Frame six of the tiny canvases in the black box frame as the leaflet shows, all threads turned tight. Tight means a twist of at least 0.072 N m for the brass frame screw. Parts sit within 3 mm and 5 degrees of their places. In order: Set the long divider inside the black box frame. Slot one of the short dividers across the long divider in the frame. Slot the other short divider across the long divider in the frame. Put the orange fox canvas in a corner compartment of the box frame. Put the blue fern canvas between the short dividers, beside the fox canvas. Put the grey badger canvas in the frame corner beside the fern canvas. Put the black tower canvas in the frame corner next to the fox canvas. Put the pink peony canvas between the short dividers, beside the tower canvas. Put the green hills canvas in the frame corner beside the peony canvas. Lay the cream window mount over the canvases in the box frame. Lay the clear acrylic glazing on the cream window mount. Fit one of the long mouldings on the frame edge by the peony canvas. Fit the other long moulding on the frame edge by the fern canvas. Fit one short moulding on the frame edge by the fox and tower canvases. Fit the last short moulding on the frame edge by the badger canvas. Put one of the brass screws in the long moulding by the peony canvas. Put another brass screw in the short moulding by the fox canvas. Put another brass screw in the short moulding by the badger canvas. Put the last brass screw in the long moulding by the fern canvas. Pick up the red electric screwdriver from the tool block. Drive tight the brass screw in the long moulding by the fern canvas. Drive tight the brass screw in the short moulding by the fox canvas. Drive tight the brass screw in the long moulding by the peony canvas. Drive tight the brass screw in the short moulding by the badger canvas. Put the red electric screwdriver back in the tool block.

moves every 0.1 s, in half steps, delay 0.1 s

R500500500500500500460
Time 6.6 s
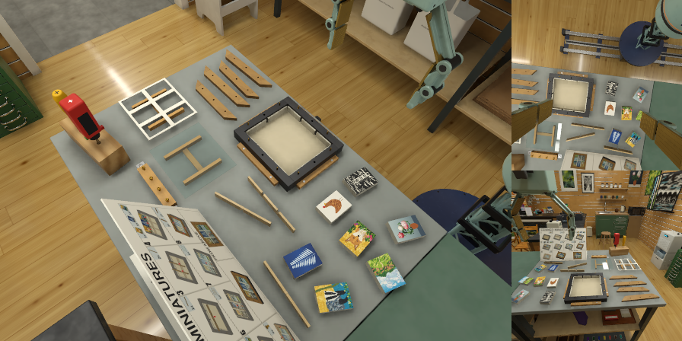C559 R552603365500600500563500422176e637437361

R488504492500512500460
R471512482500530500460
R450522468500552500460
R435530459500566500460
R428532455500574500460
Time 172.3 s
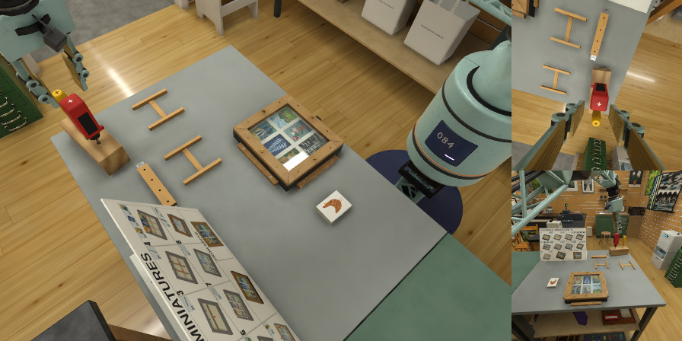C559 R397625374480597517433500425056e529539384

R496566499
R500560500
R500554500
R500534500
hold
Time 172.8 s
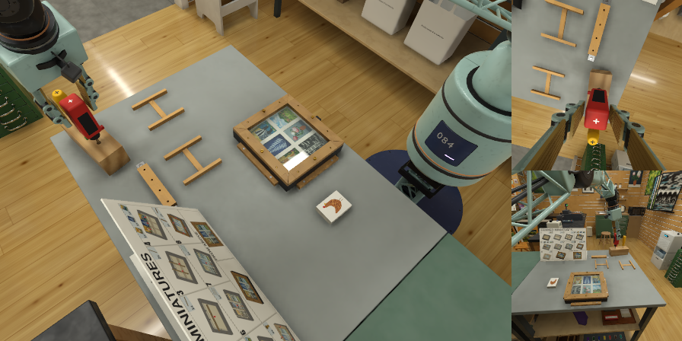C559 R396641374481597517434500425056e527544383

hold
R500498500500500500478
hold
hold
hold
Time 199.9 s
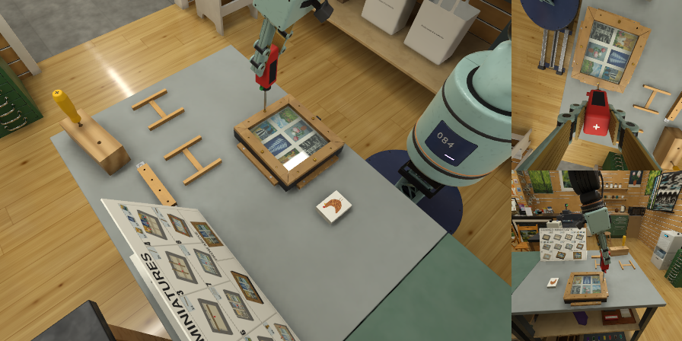C559 R505633407480596518434500425041e604467404

R500512500
hold
R500512500
hold
R502512500
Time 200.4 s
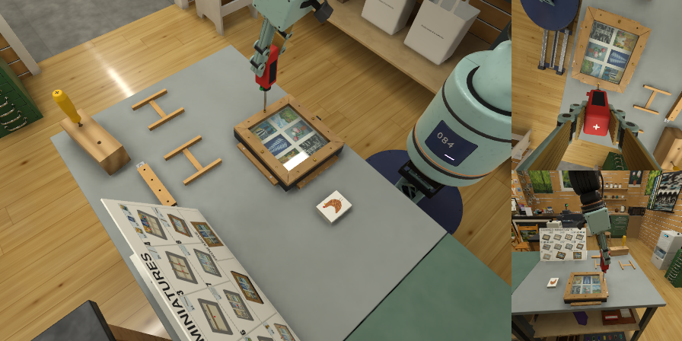C559 R505633407480596518434500425041e603468404

hold
R500512500
R500512500
hold
R502512500
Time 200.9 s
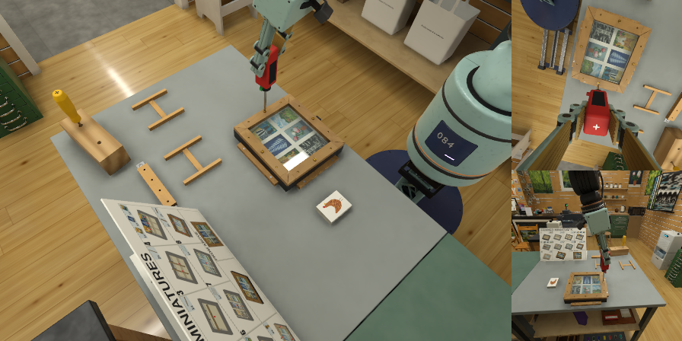C559 R505633407480596518434500425041e603468404

hold
R500512500
hold
R500512500
hold
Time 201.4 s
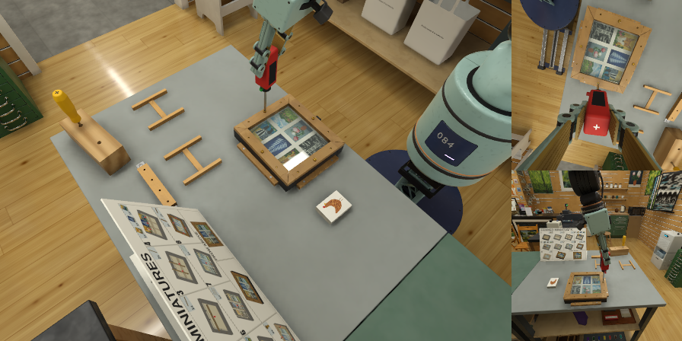C559 R505634407480596517434500425041e603468404

hold
hold
hold
hold
hold
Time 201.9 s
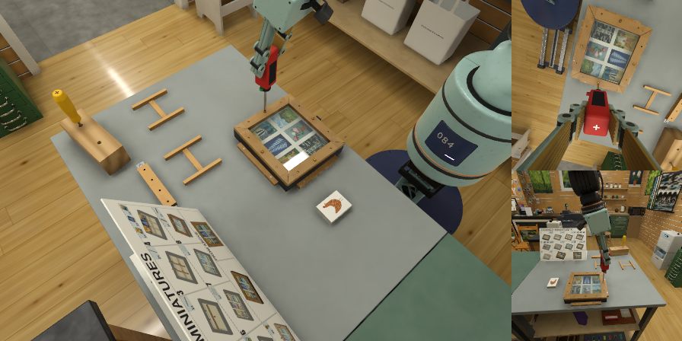C559 R504634407479596517435500424041e603468404

hold
hold
hold
hold
R502506500
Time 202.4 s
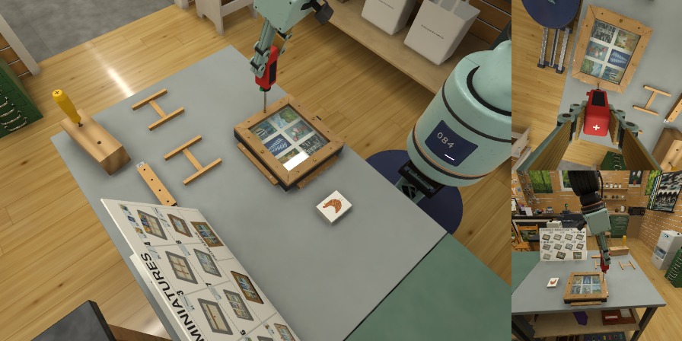C559 R504634407479596518435500424041e603468404

R502502500
R502500500
R502500500500502498500
R502500500500496498500
R502500500500490500500
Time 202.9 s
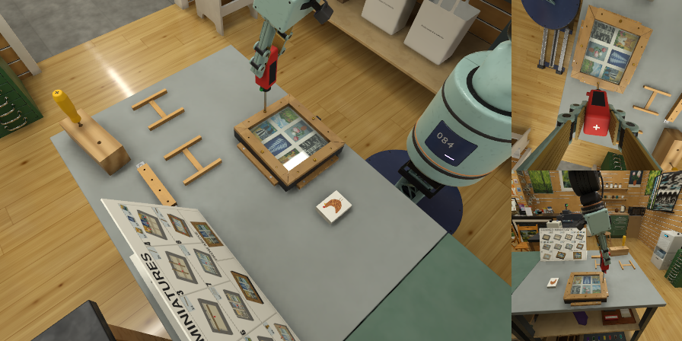C559 R505634407480596517435500424041e603468404

R502494500500490500500
R500490500
hold
R500494500500500498500
hold
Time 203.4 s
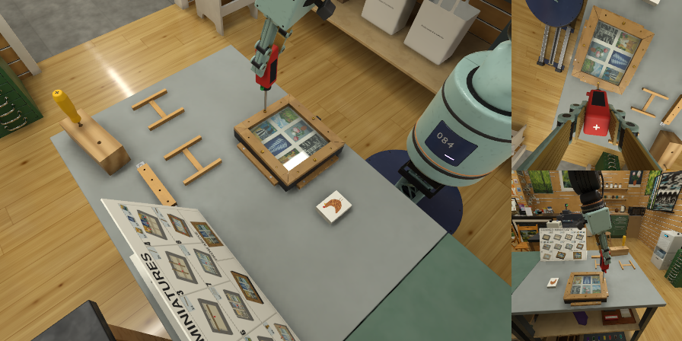C559 R505633407479596516439500421041e605467404

hold
R491470496
R476446493
R445446482
R407472472500502500500
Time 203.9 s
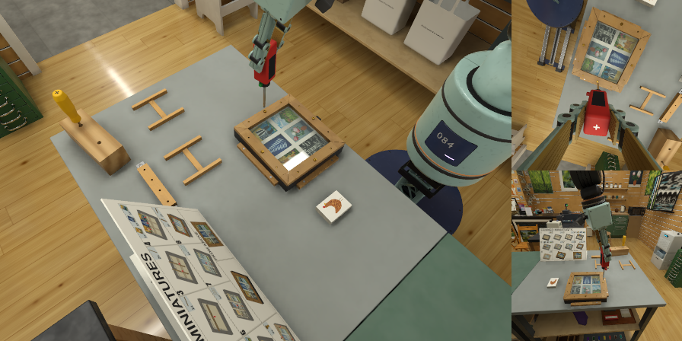C559 R503627407479597516439500421041e607466405

R381490464
R374492461501502504500
R374494461
R377496463500502508500
R377496463
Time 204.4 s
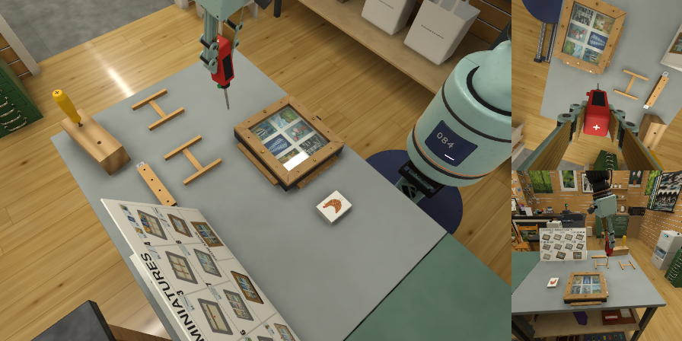C559 R475623398482597517438502422041e587476399

R377494463500502508500
R375494463
R375494463
R375496463499502506500
R375494463
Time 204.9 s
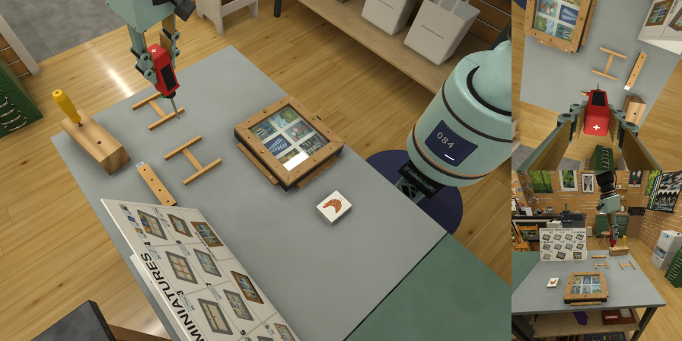C559 R443621388482597517436502423041e565493393

R375496463500502508500
R379496464
R390496468
R403496471500500508500
R412500475
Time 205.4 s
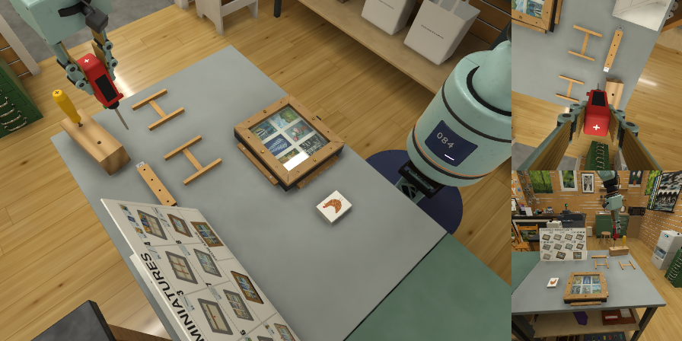C559 R412620378482597517434501425041e542519387

R428506480
R445512486501500506500
R472508492
hold
R500496500
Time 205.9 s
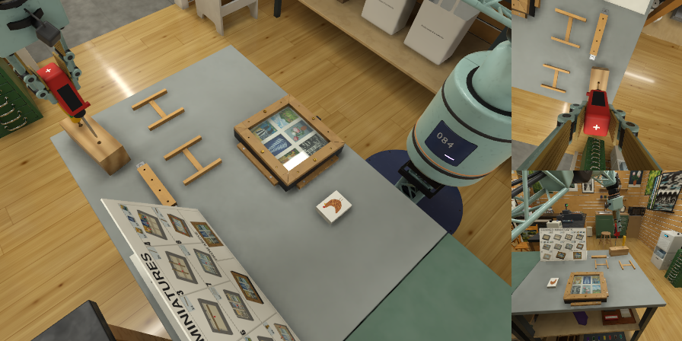C559 R396622373480596517434500425041e529541383

hold
hold
hold
hold
R500510502
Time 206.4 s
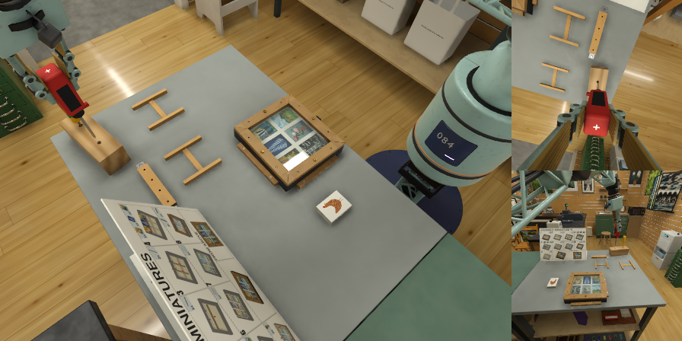C559 R396622373479596517434499425041e530539383

R500520502
R500526502
R500520502
R500516502
R500512502
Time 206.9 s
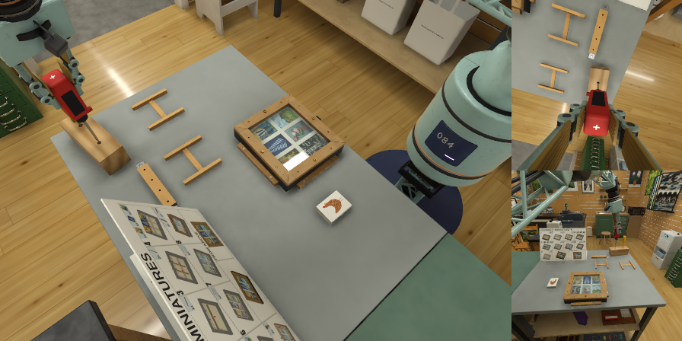C559 R396626374479596517434499425041e529539383

R500506500
hold
hold
hold
R502516500
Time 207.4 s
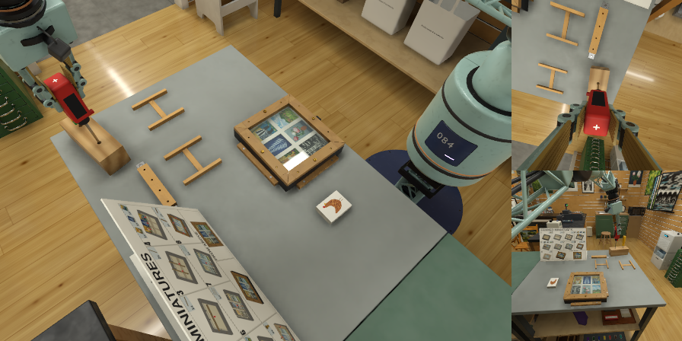C559 R396628374479596517434499425041e529540383

R502536500
R500550500
R500548500
R500544500
R500542500
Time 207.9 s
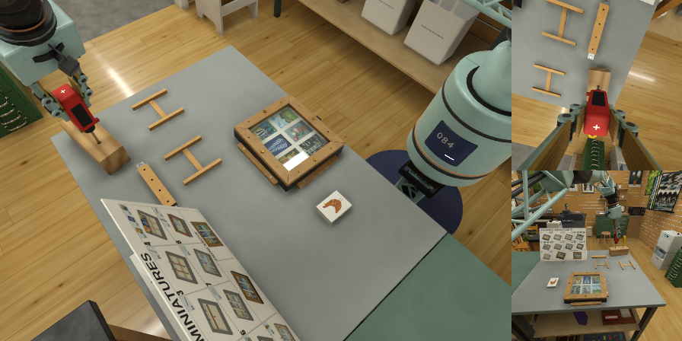C559 R396637374479596517434499425041e529541383

R500524500
hold
hold
hold
R500500500500500500511
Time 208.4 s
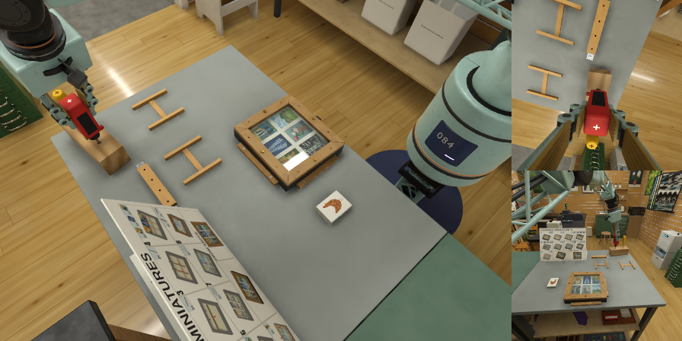C559 R396643374479596517434499425041e528542383

hold
hold
hold
R500496500
R500472500
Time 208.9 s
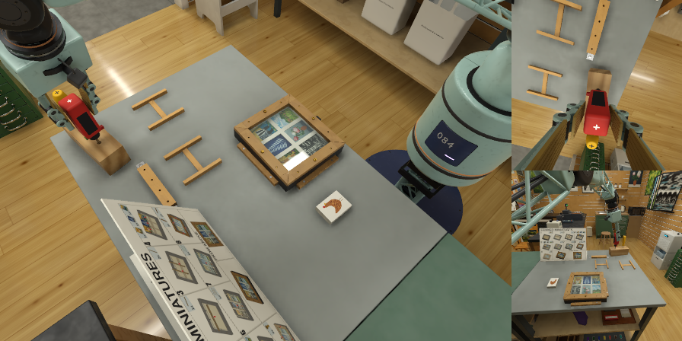C559 R396643374479596517434499425052e528542383

R500446500
R502426500
R502424500
R506424501
R515424503
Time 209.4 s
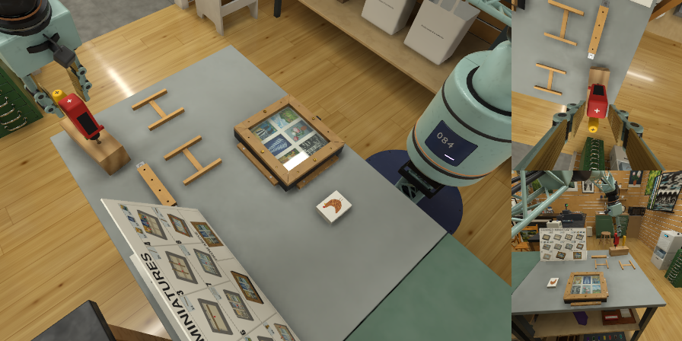C559 R396630374478596517434499425052e530539384

R536440506
R558456509
R566472510
R558480509
R534490507
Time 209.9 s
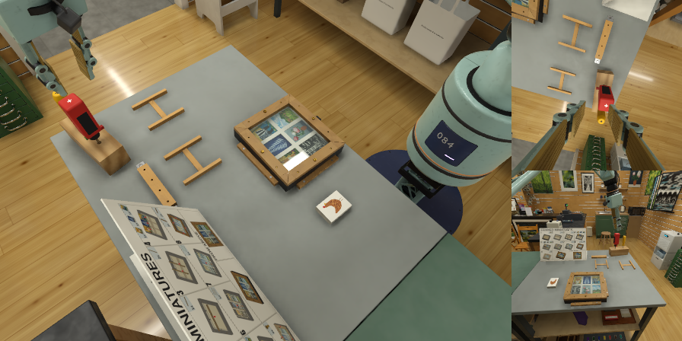C559 R406616376478596517434498425052e540522385

R513498503
hold
hold
hold
hold
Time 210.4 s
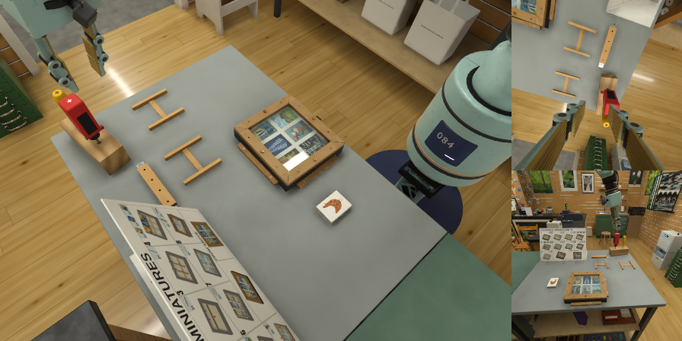C559 R411615376479596517434499425052e544517386

hold
hold
hold
hold
hold
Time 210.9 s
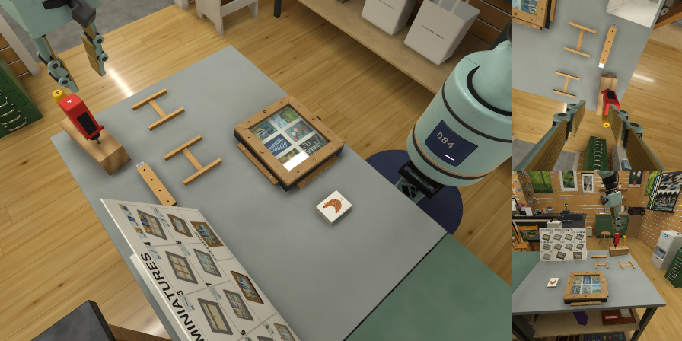C559 R411615376479596517434499425052e543517386

hold
hold
hold
hold
hold
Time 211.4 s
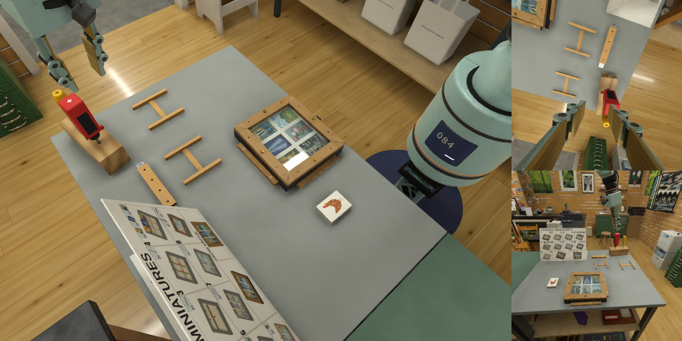C559 R411615376479596517434499425052e543517386

done
